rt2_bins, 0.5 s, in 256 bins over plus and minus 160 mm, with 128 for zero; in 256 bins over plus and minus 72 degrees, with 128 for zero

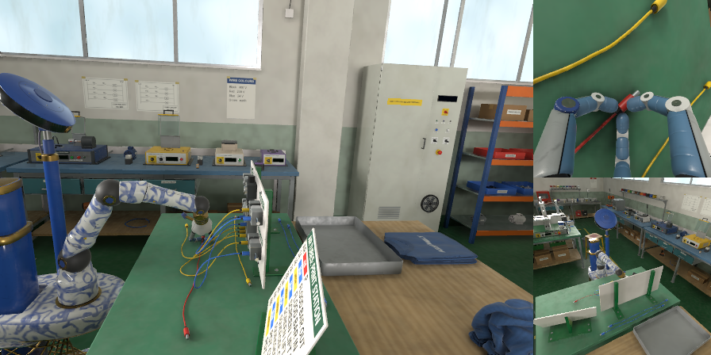R 536 165 7, 0 56 -83, 87 40 28, 15, tips 0 -15 132, 14 8 133, -13 9 133. Base. Camera 627 -1219 647, 13 96 -24, 99 -12 4

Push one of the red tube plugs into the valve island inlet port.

0 128 128 128 128 128 128 255 128 131 126 127 127 126 132 126 126 128 128 128
